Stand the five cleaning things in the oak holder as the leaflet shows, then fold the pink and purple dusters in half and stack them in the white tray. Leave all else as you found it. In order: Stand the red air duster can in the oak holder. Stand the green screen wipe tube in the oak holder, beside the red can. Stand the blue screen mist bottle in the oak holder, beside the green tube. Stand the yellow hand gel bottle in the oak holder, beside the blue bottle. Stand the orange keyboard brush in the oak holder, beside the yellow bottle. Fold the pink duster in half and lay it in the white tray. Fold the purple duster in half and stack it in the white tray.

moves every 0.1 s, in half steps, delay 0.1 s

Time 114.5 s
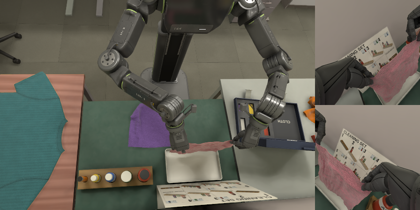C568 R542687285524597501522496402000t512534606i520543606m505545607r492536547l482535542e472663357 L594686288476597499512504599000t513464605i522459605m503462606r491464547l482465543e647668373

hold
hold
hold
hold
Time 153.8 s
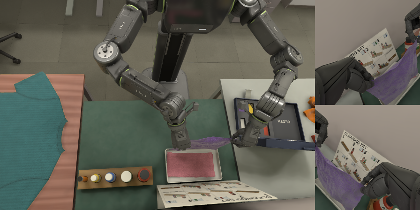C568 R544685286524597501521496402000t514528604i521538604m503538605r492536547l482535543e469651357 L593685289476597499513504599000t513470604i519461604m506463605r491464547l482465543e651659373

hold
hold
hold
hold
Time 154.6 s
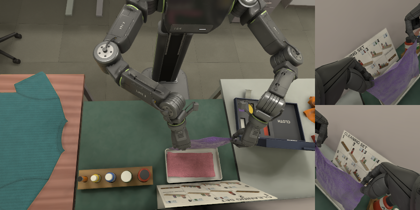C568 R544685286524597501521496402000t514528604i521538604m503538605r492536547l482535543e469651357 L593685289476597499513504599000t513470604i519461604m506463605r491464547l482465543e651659373

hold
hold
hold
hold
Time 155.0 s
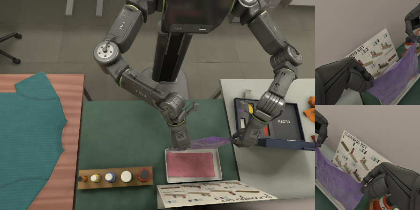C568 R544685286524597501521496402000t514528604i521538604m503538605r492536547l482535543e469651357 L593685289476597499513504599000t513470604i519461604m506463605r491464547l482465543e651659373

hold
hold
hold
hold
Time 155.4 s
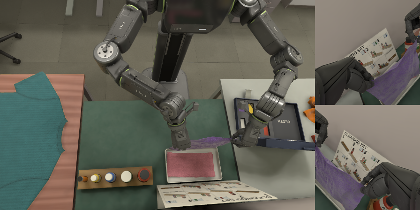C568 R544685286524597501521496402000t514528604i521538604m503538605r492536547l482535543e469651357 L593685289476597499513504599000t513470604i519461604m506463605r491464547l482465543e651659373

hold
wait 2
R501508493 L502508491
R502518483 L502520483
R502538489 L502538489
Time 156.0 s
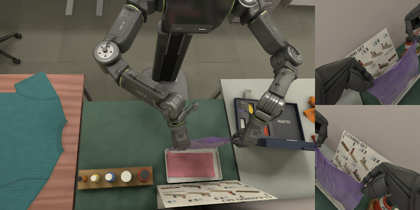C568 R544686286524597501521496402000t514528604i521538604m503538605r492536547l482535543e470652356 L593685289476597499513504599000t513470604i519461604m506463605r491464547l482465543e650659372

R501550496e510520498 L500548497
R502544483e518516495 L500544482
R502530456e540510485 L502532456
R503524430e562506478 L503526430
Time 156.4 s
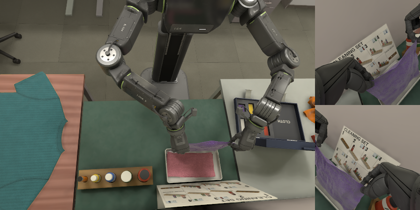C568 R544693282524597501522496402000t514528604i521538604m503538605r492536547l482535543e473655355 L593693285476597499513504599000t513470604i519461604m506463605r491464547l482465543e647662371

R505528416 L503526415497498500500
R505544416492502501500 L505544416493496499500
R504564423483504501500 L504564423484494500500
R503584439473506500500 L503584439473494497500
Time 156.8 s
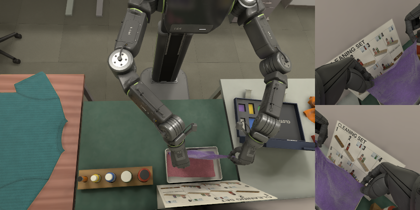C568 R545698270524597501522496402000t514528604i521538604m503538605r492536547l482535543e483656352 L594698272476597498512505599000t513470604i519461604m506463605r491464547l482465543e637662366

R501598450464510498500 L501596450464492498500
R501606466459512498500 L501606466460490497500
R500610479459512498500 L503610479459488498500
R502610494459510498500 L502610494457488497500
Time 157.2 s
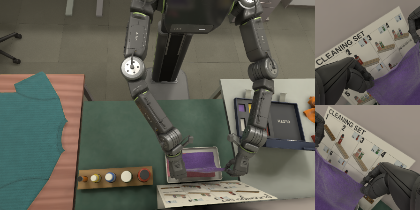C568 R545715259524595482517478404000t514528604i521538604m503538605r492536547l482535543e492666353 L595714262477595481508522597000t513470604i519461604m506463605r491464547l482465543e628671365

R503604508462508498500 L498604509459490498500
R502596528474504499500 L496596526
R498586541490500499500 L492584539492500501500
R497568548511496499500 L496566547513504501500
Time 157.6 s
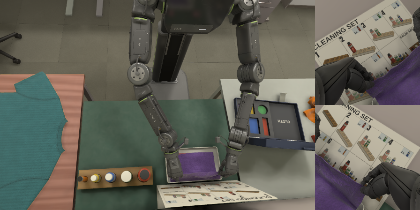C568 R545735258524589461512457410000t514528604i521538604m503538605r492536547l482535543e498684360 L595735261481589458503543590000t513470604i519462604m506463605r491464547l482465543e623686371

R497550551526494501500 L495550551526506501500
R497532551536492502500 L499534552536508502500e533468490
R494522549538492502500 L497522551537510501500
R495512536528494501500e486462480 L499510537528508501500
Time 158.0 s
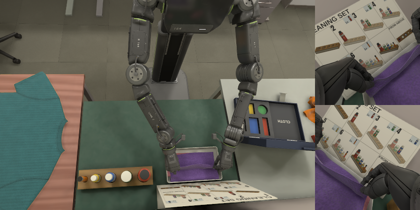C568 R545744267524594475515471406000t514528604i521538604m503538605r492536547l482535543e493682359 L594744270478594472506530595000t513470604i519462604m506463605r491464547l482465543e628684371

L499502523516504500500
hold
R499496507
hold
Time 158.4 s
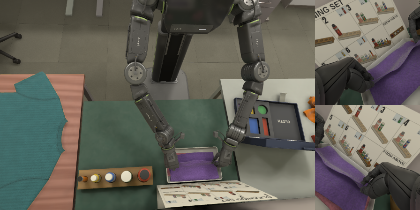C568 R545746270524596484517480404000t514528604i521538604m503538605r492536547l482535543e492679358 L594746273478596482508520598000t513470604i519462604m506463605r491464547l482465543e629682371

hold
hold
hold
L498496506
R500496506 L498494506
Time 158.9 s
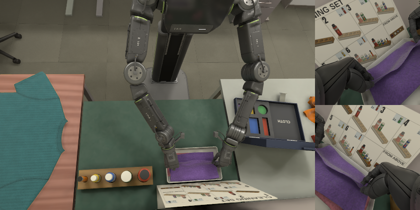C568 R545745270524596484517480404000t514528604i521538604m503538605r492536547l482535543e492679358 L594745273478596482508520598000t513470604i519462604m506463605r491464547l482465543e629682371

hold
hold
hold
R497502513506498500500 L498502517506502500500
R493508523513496501500 L497508527513504501500
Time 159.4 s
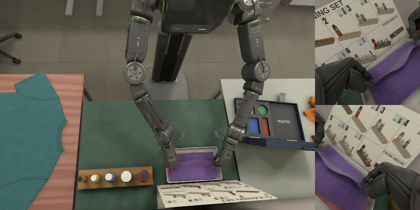C568 R545745271524596484517480404000t514528604i521538604m503538605r492536547l482535543e491678358 L594745274478596482508520598000t513470604i519462604m506463605r491464547l482465543e630682371

R492512530517494502500 L495514539517504502500
R494514534518494500500 L495514541520504502500
R492514533518496500500 L495514541518504500500
R492514530517496502500 L495512536517504499500
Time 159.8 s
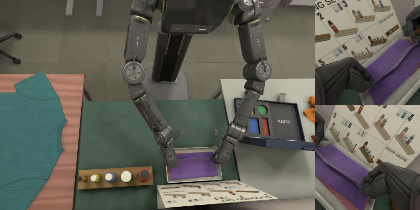C568 R544747274524597493520488403000t514528604i521538604m503538605r492536547l482535543e490677357 L593747279477597491510512599000t513470604i519461604m506463605r491464547l482465543e632682372

L497508524511504499500
R499502513506498500500
hold
hold
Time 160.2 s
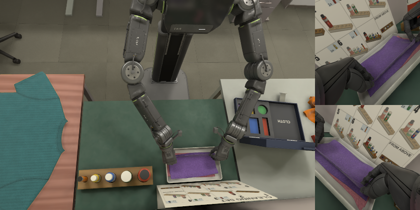C568 R543750278524597501522496402000t514528604i521538604m503538605r492536547l482535543e489677358 L593749283477597499513504599000t513470604i519461604m506463605r491464547l482465543e634682372

L499496504
hold
hold
hold
R499496507t500510496i498498499m502498498r500500501 L499498507t500491497i500501499m499501498r500500501l500500501
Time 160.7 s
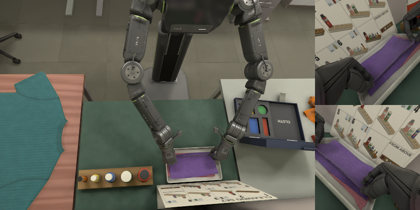C568 R543750278524597501522496402000t514528604i521538604m503538605r492536547l482535543e489677358 L593749283477597499513504599000t513470604i519461604m506463605r491464547l482465543e634682372

R499494510t499499499i501510502m502509501r500498502l501499503 L499496507t500503500i502488503m500487501r501502502l501501503
R499492510t499487500i501523502m501525501r500499504l501498504 L499494510t499515501i503474503m501474502r500501505l501502506
R498486509t499482501i500525501m501526501r500498506l500499504 L499486507t499519501i502474501m500475501r500501507l500501503
R498466509i500518500m501520500r500499505 L499468510t499516500i500482499m499481499
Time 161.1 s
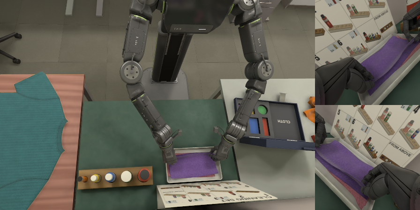C568 R543749279524597501522496402019t513522604i521553606m505554606r492535550l482533546e487677358 L593749284477597499513504599019t513477605i521446608m506445607r492466551l482467547e635682373

R495442514500500503500i499510499r500499504l500500501 L501446514i499491498l500500501
R488430535500500506500l500500501 L502432531500500494500i499496499
R478430558499500510500l500500501e424458507 L503428554499500492500t500501500m500499500r500500501e561468519
R468436581499500513500l500500501e415462518 L503434578501500487500l500500501
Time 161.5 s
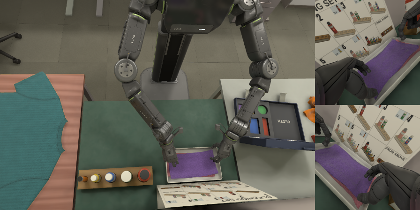C568 R542741281523597501522496402043t513511605i520567605m505567605r492534555l482533548e481673358 L593742286477597499513504599044t512489605i520433606m505432605r491466555l482467548e640680374

R462444597500500516500l500500501e414462525 L504442595502500486500l500500501
R458448607501500517500 L505446603502500483500
R457450609501500517500l500500501 L506448607502500483500
R457450609501500517500 L506450607503500481500l501500501
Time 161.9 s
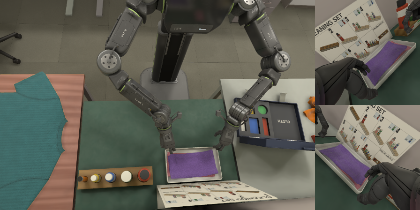C568 R535730299513599500522497402044t513511605i520568605m506568605r492534555l482533549e461665363 L594730303487599499513503599044t512489605i520432605m505432605r491466556l482467549e655674383

R460452606501498517500 L505452606503500481500
R463458596501498517500l501500501e451470528 L506458593503500484500
R469466577501500514500 L505464576502500489500
R480480549502500510500 L503478548502502491500
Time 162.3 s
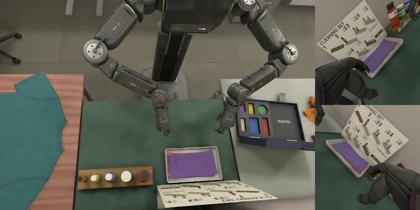C568 R527721316503600499522498402044t513511605i520568605m506568605r492534555l482533550e452660369 L596721320498600499512501599044t512489605i520432605m505432605r491466556l482467550e662671389

hold
hold
hold
hold
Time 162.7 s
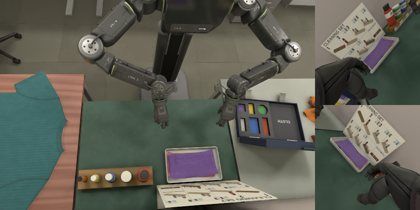C568 R525720320500600500522500402044t513511605i520568605m506568605r492534555l482533550e450660370 L596720324500600500513500599044t512489605i520432605m505432605r491466556l482467550e663671389

hold
hold
hold
L500500500
hold
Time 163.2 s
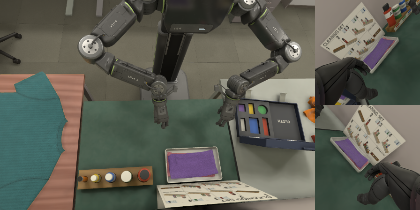C568 R525720320500600500522500402044t513511605i520568605m506568605r492534555l482533550e450659370 L596720325500600500513500599044t512489605i520432605m505432605r491466556l482467550e663671389

hold
hold
hold
hold
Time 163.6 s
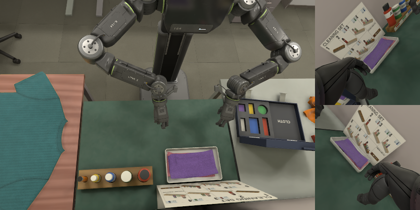C568 R525720320500600500522500402044t513511605i520568605m506568605r492534555l482533550e450659370 L596720324500600500513500599044t512489605i520432605m505432605r491466556l482467550e663671389

hold
hold
hold
hold
